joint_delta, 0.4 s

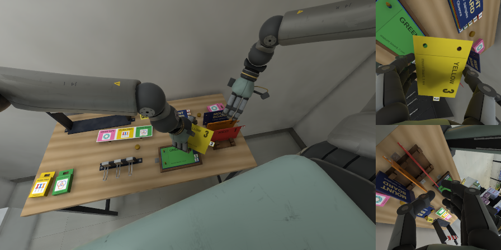R joints -36 121 21 111 -56 46 -4, 405 -328 199, -26 43 -86, -68 55 48, 13, tips 0 -16 145, 23 15 147, 0 15 147, -23 14 146. L joints 99 5 -104 115 -55 -15 -32, 401 -148 141, 18 -39 -91, 62 -67 41, 95, tips 0 60 145, 23 -53 147, 0 -53 147, -23 -54 147. Torso joints 760. Base. Head -22 55. Camera 122 -30 655, 53 -21 -82, -37 -93 0

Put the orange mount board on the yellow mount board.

R505580472537516369359501t500500500i500500500m500500500r500500500 L482438502426374595736485t500489501i500506500m500507501r500506500 B500500500
